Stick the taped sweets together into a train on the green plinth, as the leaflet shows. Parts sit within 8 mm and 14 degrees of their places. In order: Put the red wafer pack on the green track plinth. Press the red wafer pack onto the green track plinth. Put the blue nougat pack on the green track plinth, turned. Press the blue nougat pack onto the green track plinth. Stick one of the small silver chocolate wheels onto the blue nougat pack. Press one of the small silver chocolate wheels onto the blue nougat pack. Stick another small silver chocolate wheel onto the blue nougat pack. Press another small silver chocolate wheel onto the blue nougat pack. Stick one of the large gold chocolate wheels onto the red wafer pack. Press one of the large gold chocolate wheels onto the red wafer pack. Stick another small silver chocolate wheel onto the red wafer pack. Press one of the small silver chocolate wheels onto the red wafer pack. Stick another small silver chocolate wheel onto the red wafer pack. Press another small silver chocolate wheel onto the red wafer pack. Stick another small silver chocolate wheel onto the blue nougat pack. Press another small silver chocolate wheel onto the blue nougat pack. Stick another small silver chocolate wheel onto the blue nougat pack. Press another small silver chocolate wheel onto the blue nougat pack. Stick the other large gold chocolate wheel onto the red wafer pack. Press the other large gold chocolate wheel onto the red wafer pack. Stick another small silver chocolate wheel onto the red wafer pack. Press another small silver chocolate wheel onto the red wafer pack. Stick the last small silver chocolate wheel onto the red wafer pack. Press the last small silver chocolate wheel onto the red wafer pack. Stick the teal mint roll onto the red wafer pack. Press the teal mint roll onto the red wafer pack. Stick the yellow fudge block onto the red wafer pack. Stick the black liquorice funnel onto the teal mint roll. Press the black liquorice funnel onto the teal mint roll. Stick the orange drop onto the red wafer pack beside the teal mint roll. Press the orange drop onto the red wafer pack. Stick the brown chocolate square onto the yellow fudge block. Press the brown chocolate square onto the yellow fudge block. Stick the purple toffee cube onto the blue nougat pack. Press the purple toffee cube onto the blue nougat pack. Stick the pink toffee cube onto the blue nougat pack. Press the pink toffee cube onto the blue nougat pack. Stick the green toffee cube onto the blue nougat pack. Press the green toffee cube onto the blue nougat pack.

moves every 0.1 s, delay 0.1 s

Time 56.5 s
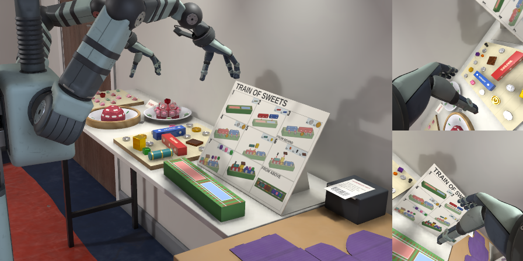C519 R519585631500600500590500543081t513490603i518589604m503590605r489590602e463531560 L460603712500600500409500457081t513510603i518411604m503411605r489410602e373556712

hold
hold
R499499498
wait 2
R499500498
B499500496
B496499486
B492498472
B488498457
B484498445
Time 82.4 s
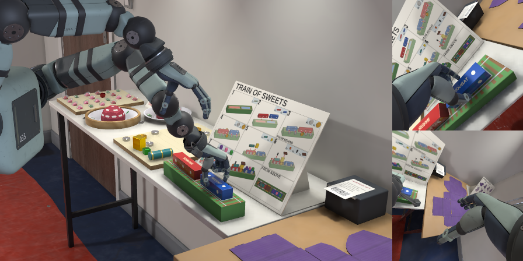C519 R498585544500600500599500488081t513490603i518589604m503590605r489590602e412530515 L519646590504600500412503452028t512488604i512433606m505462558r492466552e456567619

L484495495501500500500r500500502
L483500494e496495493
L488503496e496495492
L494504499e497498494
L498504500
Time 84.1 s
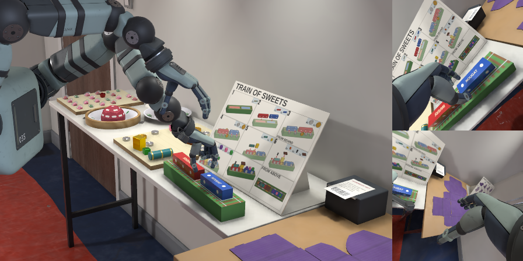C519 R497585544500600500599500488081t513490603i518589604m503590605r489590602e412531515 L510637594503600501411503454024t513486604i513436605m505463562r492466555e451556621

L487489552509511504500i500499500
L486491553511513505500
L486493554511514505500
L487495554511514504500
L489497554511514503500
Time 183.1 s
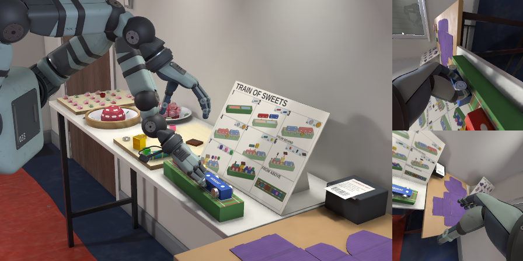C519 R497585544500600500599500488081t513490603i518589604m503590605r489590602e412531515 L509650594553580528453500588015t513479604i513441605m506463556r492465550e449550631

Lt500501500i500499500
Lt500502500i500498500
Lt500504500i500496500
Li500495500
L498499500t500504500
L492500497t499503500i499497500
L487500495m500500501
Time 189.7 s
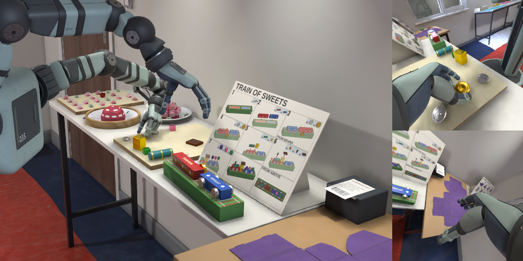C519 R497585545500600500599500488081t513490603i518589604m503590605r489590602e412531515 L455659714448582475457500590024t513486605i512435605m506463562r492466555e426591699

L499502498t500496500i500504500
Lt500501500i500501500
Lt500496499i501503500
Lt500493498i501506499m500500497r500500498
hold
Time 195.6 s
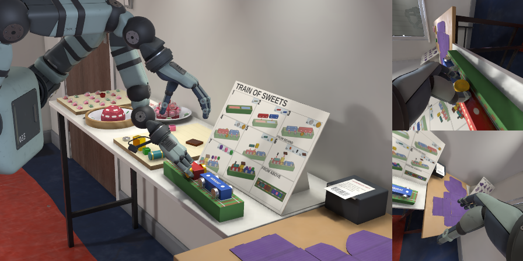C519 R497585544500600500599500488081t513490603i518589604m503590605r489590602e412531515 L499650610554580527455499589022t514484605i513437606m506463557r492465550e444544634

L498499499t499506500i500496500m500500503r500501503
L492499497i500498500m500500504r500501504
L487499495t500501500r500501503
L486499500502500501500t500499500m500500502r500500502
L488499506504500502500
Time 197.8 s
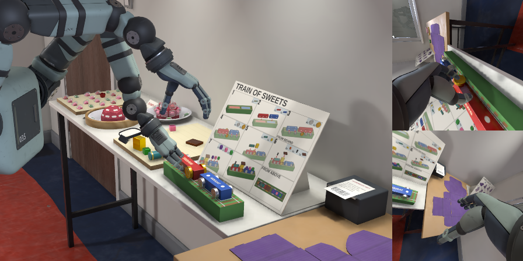C519 R498585544500600500599500488081t513490603i518589604m503590605r489590602e412531515 L490645616550579534456489589028t513488605i512433605m506463562r492466555e436537633

L478484540493498511500t500499500i500501500m500500501r499500500
L478487545491498515500i500499500r500500501
L478489547490499516500
L477491547490499516500
L477494547490499517500e482501523
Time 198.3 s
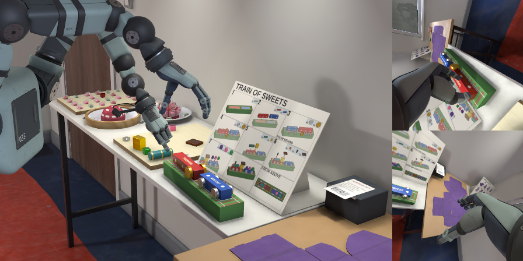C519 R497585545500600500599500488081t513490603i518589604m503590605r489590602e412531515 L479638635532592524456492589024t513486605i513436605m506463562r492466556e421531658

L478495547491499517500e492502512
L478497547491499517500e496506516
L477500547491498517500e496512525
L477503548491499517500
L478505548491499517500
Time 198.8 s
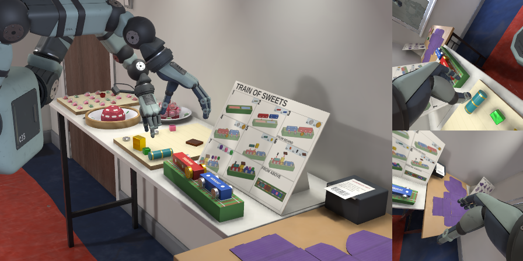C519 R498585544500600500599500488081t513490603i518589604m503590605r489590602e412531515 L467637659502600507456495590024t513486605i513435605m506463563r492466556e415533670

L478507547491499517500
L478509546490500517500
L478511545490500517500
L478513545491500517500
L478514545491500517500
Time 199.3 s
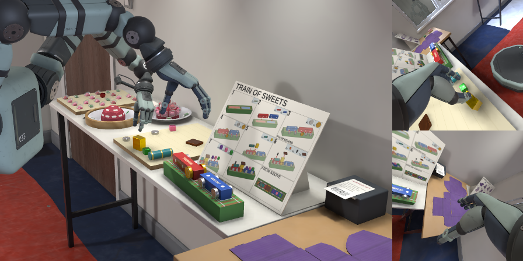C519 R497585545500600500599500488081t513490603i518589604m503590605r489590602e412531515 L455642684473596489457498590024t513486605i513435605m506463563r492466556e415547686

L479516544491500516500
L481517540493500513500
L483517533495500509500
L487515522498500506500
L492512512
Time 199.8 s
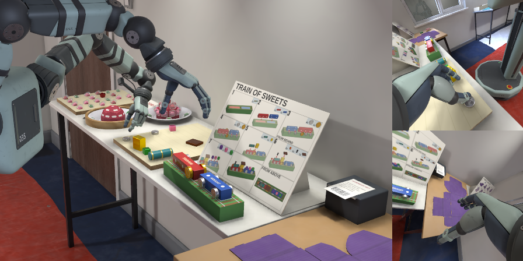C519 R497585545500600500599500488081t513490603i518589604m503590605r489590602e412531515 L444651705450583476457500590024t513486605i513435605m506463563r492466556e415570700

L496507505500501500500
L498503502
hold
hold
hold
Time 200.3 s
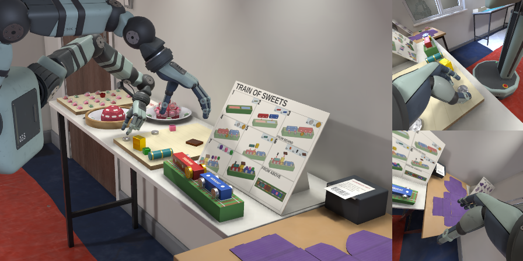C519 R497585545500600500599500488081t513490603i518589604m503590605r489590602e412531515 L442655709448582475457500590024t513486605i513435605m506463563r492466556e415575701

hold
hold
L499499498
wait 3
L499503498
L500508497t500498500i500502500
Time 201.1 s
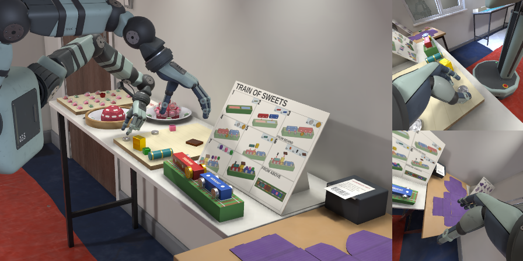C519 R497585545500600500599500488081t513490603i518589604m503590605r489590602e412531515 L442655709448582475457500590024t513486605i513435605m506463563r492466556e415575701

L500513497t500495500i500505500
L500514498t500495500
L499511499t500495500i500505500
L498506499t500495500i500505500
Lt500495500i500505500
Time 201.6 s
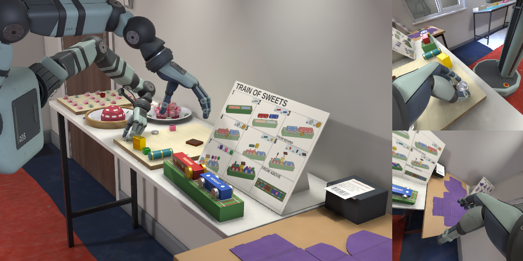C519 R498585545500600500599500488081t513490603i518589604m503590605r489590602e412531515 L442661708448582475457500590016t513481605i513441605m506463563r492466556e417579701

Lt500497500i500503500
L499500499t500496499i501504499m500500499r500500499
Lt500495498i501505498m500500497r500500497
Lt499494499i500506499
L499497499t499494499m500500497
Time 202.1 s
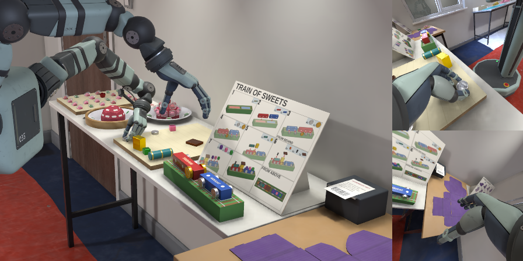C519 R497585545500600500599500488081t513490603i518589604m503590605r489590602e412531515 L442661708448582475457500590014t514479605i513443605m506463561r492466554e417580702

L499487498m500500497r500500498
L501476495501500499500t500494499
L506468484503500496500
L510466472504500492500
L515468461506500487500
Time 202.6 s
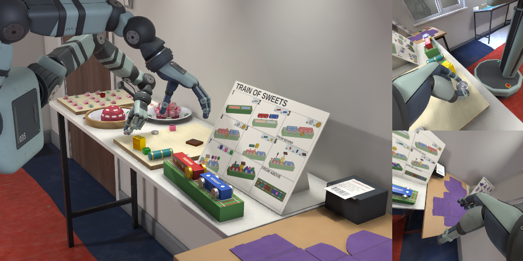C519 R497585545500600500599500488081t513490603i518589604m503590605r489590602e412531515 L445652704452585477457500590014t512479605i512443606m506463557r492466552e416572700

L518474455508499484500
L521480451508499482500
L521484450508500482500e511461462
L522487448508500482500e520466455
L522490448508500483500e522471452
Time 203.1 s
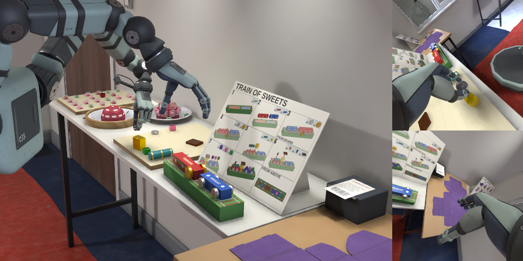C519 R497585545500600500599500488081t513490603i518589604m503590605r489590602e412531515 L456641681479597491457499590014t512479605i512443606m506463557r492466552e417546684

L523493447507500482500i501507498r500499499e518477453
L523496447508500482500i501506499m500500499
L523499448508499482500
L523501448508500482500
L522504449508500482500t501493498
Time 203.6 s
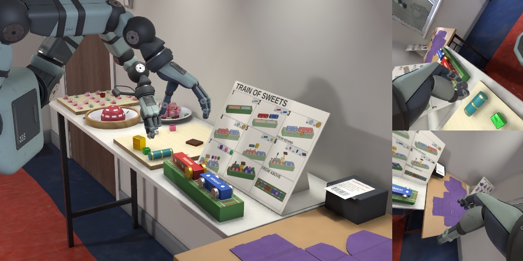C519 R497585545500600500599500488081t513490603i518589604m503590605r489590602e412531515 L470638654510599505456499590014t512479605i512443606m506463557r492465551e425534660

L522506449508500482500i501507498r500500499
L523509449508499481500t501492498i501508498m500500499
L523511451508499482500r499499498
L522512456507500486500m500500498
L519513463505500490500e520514467
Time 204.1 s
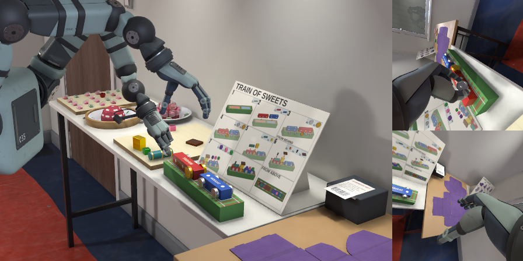C519 R498585545500600500599500488081t513490603i518589604m503590605r489590602e412531515 L483643629539590520455500589013t513479604i512443605m506463556r491465549e433534641

L515513474502500494500t500493499e517514481
L510511486500500497500t500494499i501506499
L505507495t500495499i501505499m500500501r500501501
L502503498500500499500m499500502
Lr501501502
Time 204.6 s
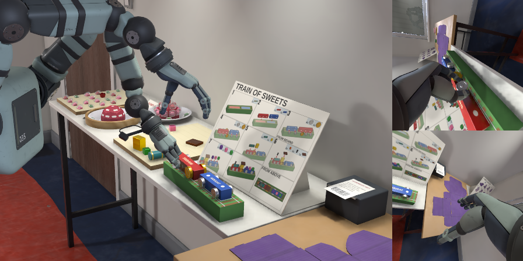C519 R498585545500600500599500488081t513490603i518589604m503590605r489590602e412531515 L489648620546586523455500589014t513479605i513443606m506463555r491465549e440540631

L499500500
hold
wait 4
L499499501
hold
hold
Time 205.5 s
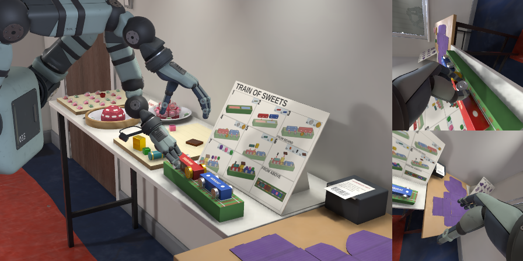C519 R497585544500600500599500488081t513490603i518589604m503590605r489590602e412531515 L490648620546586523455500589014t513479605i513443606m505463556r492465551e440540631

hold
L503502502
L506504503
L506504503
L503503502
L502502501
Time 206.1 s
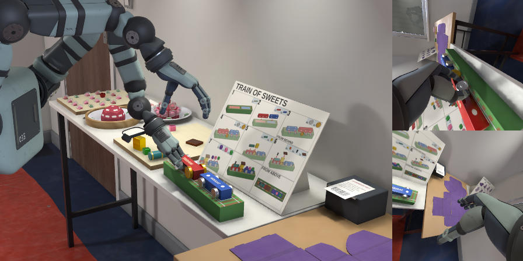C519 R498585545500600500599500488081t513490603i518589604m503590605r489590602e412531515 L492650621546586523455500589014t513479605i513443606m505463556r492465551e442542632

L502502501t501496499i500504499m500500501
Lt500499500i500501500m500500501
Lt500501500i500499500m500500499
L500499500m500500499
Lt500501500i500499500
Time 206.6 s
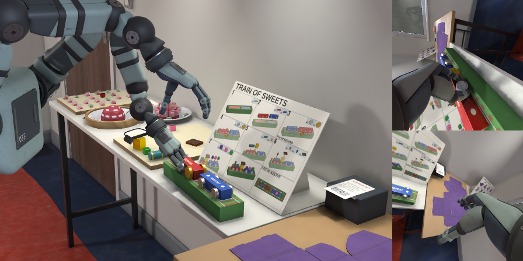C519 R497585545500600500599500488081t513490603i518589604m503590605r489590602e412531515 L493651621546586523455500589015t513480605i513442606m505463557r492465551e443543633

L499499500t500501500i500499500
Lt500503500i500497500
Lt500504500i500495500m500500502r500500501
L498499499i500496500m500500504r500501503
L493499497m500500505r500501504
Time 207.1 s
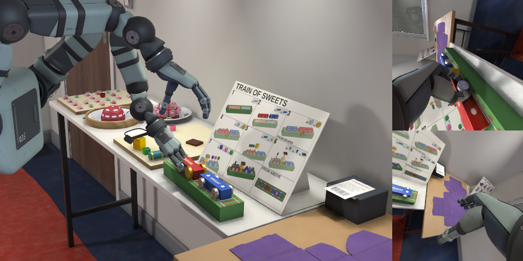C519 R497585545500600500599500488081t513490603i518589604m503590605r489590602e412531515 L493651621546586523455500589019t513483605i513439606m505463556r492465551e443543633

L487500495501500500500m500500504
L486500499503500501500m500500503
L488499505505500502500r500500501
L492499511506500503500i500501500
L495499513506500503500
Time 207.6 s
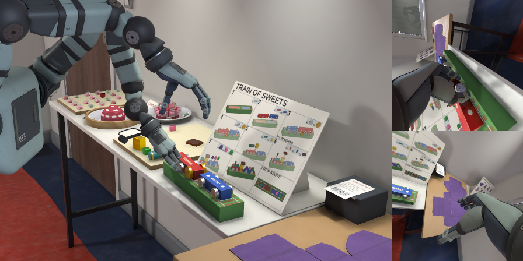C519 R497585544500600500599500488081t513490603i518589604m503590605r489590602e412531515 L488651621545586526455496589022t513485605i513436606m505464562r492466555e441541630

L500499511504500502500
L504499508
L504499505501500500500
L502500502
hold
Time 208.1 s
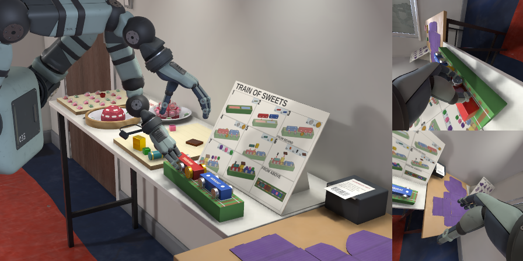C519 R497585545500600500599500488081t513490603i518589604m503590605r489590602e412531515 L488650626542585531456489589022t513485605i513437606m505464562r492466555e440540630

hold
Li499500499
hold
L500499500
L497498499
L492495498i499500500
L489489500
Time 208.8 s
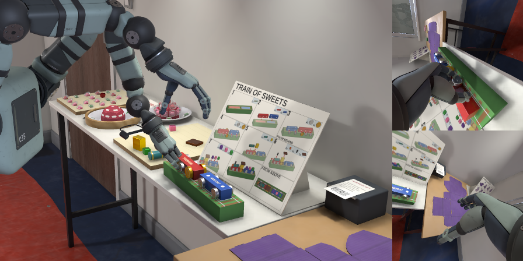C519 R498585544500600500599500488081t513490603i518589604m503590605r489590602e412531515 L488650626542585531456489589022t513485605i513437605m505464562r492466555e440540629

L488484506499499501500t500502500i500498501
L486484519498496503500
L484488530496493506500i500499500
L484492538494491509500
L486495540492489511500
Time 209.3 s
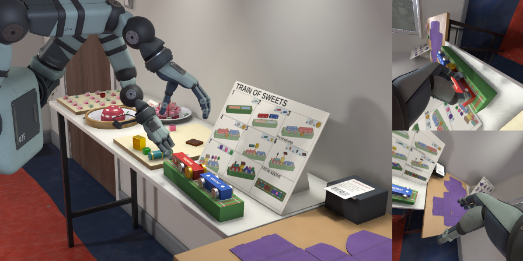C519 R497585544500600500599500488081t513490603i518589604m503590605r489590602e412531515 L482644633537588531451490587024t513486605i512435606m505464562r492466555e433534635

L487498541491488512500
L487499542490487511500
L487500543489487511500
L489500543489487511500
L490500544489487510500
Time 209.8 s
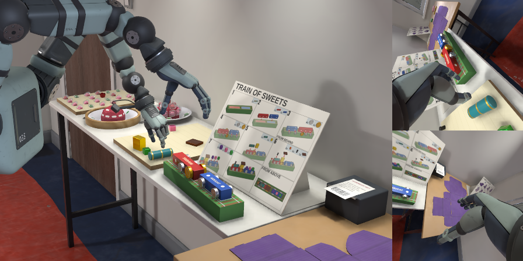C519 R497585545500600500599500488081t513490603i518589604m503590605r489590602e412531515 L474644654513597520436493576024t513486605i512435605m505464562r492466555e428533654

L491501544489488510500
L492501544488488509500
L493502544488488509500
L494502545487487508500
L495502546487487508500e494526535
